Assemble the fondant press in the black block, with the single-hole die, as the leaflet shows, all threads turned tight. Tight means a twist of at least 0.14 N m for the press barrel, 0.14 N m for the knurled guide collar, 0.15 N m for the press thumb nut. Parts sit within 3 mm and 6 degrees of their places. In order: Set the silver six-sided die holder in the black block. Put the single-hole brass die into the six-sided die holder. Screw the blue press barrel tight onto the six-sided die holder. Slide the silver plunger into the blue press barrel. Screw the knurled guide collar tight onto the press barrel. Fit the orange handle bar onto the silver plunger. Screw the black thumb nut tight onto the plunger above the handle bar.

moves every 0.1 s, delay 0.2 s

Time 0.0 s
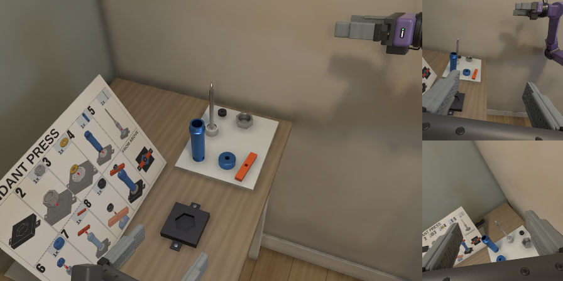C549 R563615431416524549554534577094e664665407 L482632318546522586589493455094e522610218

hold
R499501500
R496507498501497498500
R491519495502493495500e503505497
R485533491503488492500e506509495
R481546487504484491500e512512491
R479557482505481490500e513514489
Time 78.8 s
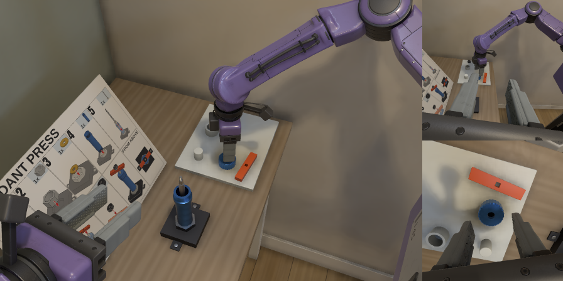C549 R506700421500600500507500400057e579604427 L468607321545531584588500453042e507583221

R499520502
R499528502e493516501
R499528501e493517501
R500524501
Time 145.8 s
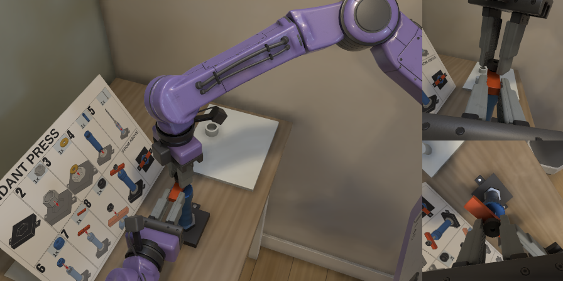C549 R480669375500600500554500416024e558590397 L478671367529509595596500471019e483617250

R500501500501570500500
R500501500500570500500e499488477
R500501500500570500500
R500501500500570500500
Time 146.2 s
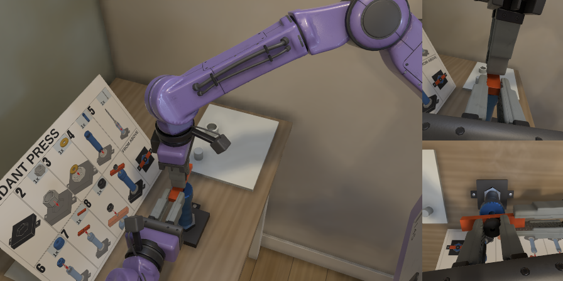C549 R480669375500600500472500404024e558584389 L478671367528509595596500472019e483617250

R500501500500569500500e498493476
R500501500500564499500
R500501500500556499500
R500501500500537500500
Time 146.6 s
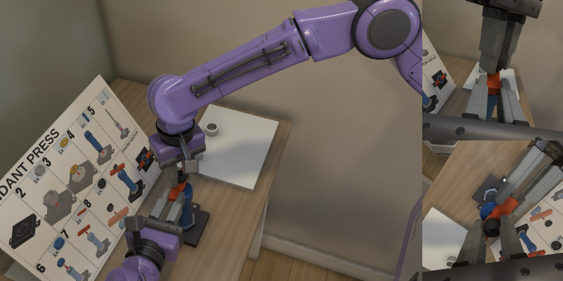C549 R480669375500600500409499459024e557581380 L478671367528509595596500471019e483617250

hold
hold
hold
R500501500500481499510
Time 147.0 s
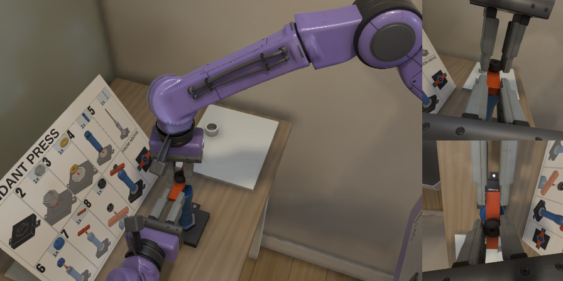C549 R480669375500600500401500510024e557580375 L478671367529509595596500471019e483617250

R500501500500462499509
R500500500500444500500
R500499501500436500500e502506526
R500499500500431500500
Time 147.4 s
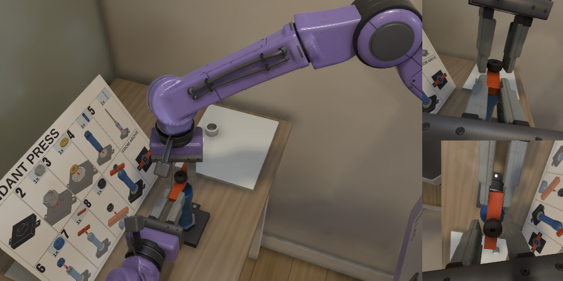C549 R480669375500600500400500492033e557580376 L478671367529509595596500471019e483617250

R500500500500430500500
R500500500500430500500
R500500500500430500500e502513525
R500500500500430500500
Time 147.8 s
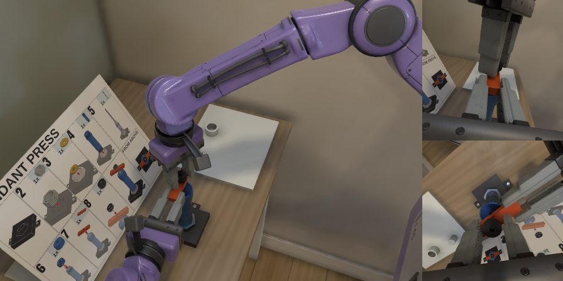C549 R480669375500600500437500422033e557583385 L478671367529509595596500471019e483617250

R500500500500430500500
R500500501500430500500
R500500500500430500500e500517521
R500500500500430500500
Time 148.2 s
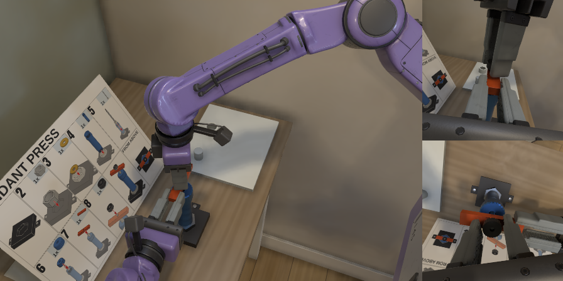C549 R480669375500600500518500402033e557588393 L478671367529509595596500471019e483617250

R500500500500430500500
R500500500500430500500e500520516
R500500500500430500500
R500500500500430500500
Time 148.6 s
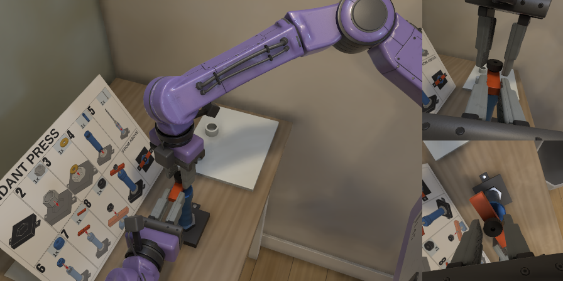C549 R480669375500600500587500450033e557593400 L478671367529509595596500471019e483617250

R500500500500430500500e499520512
R501500499500430500500
R501500500500431500500
R500500500500436500500e499519508
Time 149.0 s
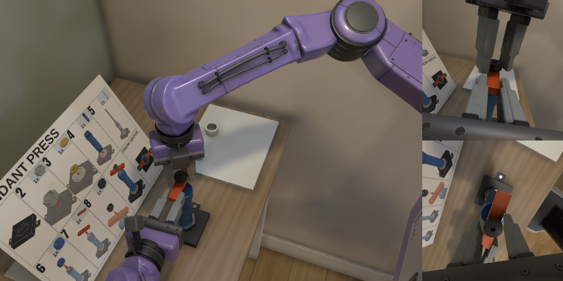C549 R480669375500600500594500533033e557600405 L478671367529509595596500471019e483617250

R500500500500447500467
R500500500500482500500
R500500500500519500500
R500500500500550500500e500488495
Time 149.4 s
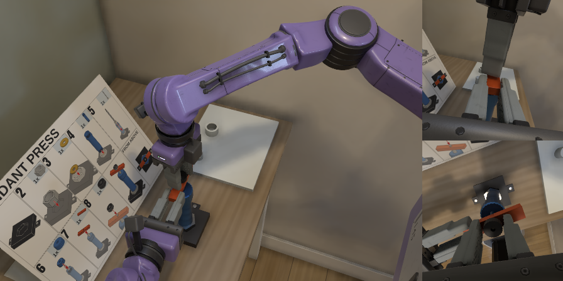C549 R480669375500600500543500590025e557607408 L478671367529509595596500471019e483617250

R500500499500565500500
R500500500500571500500
R500500500500572500500
R500500500500571500500e500481488
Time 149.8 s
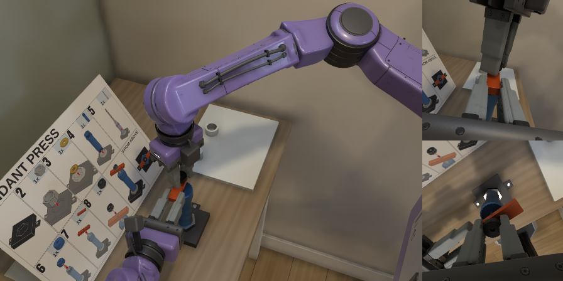C549 R480669375500600500575500566024e557604407 L478671367529509595596500471019e483617250

R500500500500571500500
R500500500500571500500
R500500500500572500500e500481484
R500500500500572500500
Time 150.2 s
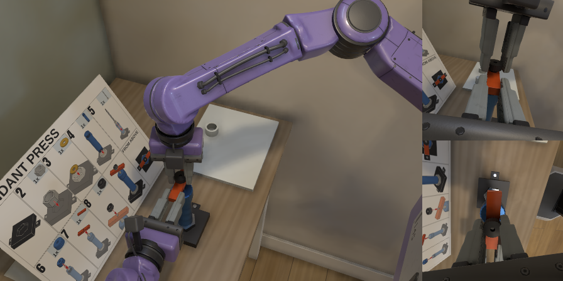C549 R480669375500600500599500484024e557597403 L478671367529509595596500471019e483617250

R500500500500572500500
R500500500500572500500e500484480
R500500500500572500500
R500500500500572500500
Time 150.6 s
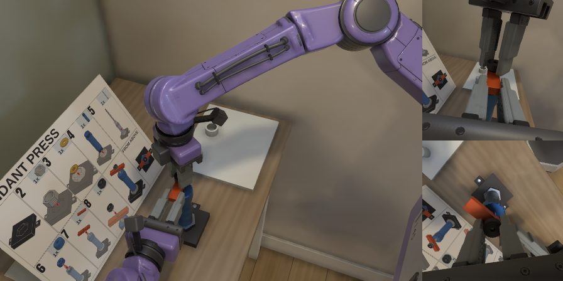C549 R480669375500600500550500414024e558590396 L478671367529509595596500471019e483617250

R499500500500572500500e498487477
R499500500501572500500
R500500500500571500500
R500500500500565500500
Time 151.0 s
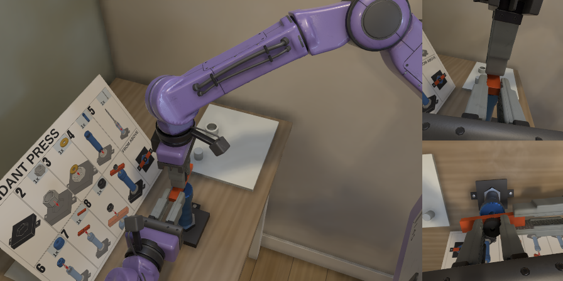C549 R480669375500600500466500406024e558584388 L478671367529509595596500471019e483617250

R500500500500558500500e499494481
R499500499500548500500
R499500499500539500500
R500500499500529500500
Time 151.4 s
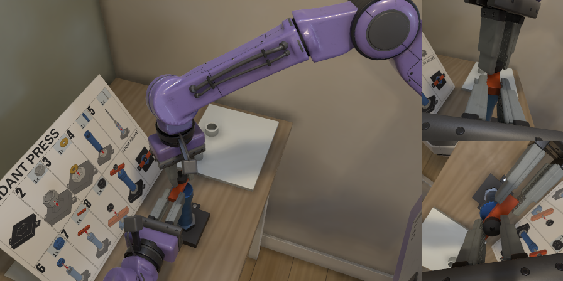C549 R480669375500600500409500458025e557581380 L478671367530509595595500470019e483617251

R500500499500520500500
R500500500500512500500
hold
hold
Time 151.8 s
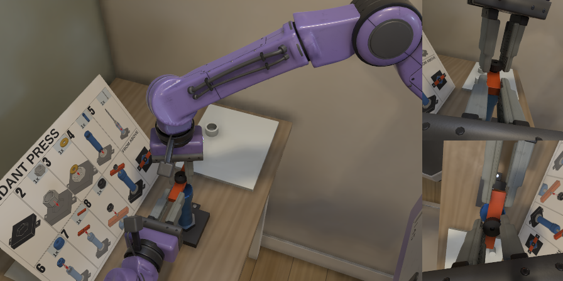C549 R480669375500600500400500496024e557580376 L478671367530509595595500470019e483617250

hold
R499500499500483501510 L500500500500499500510
R499500499500463501509 L500500500500499500505
R500500500500444500500e501506522 L500500500
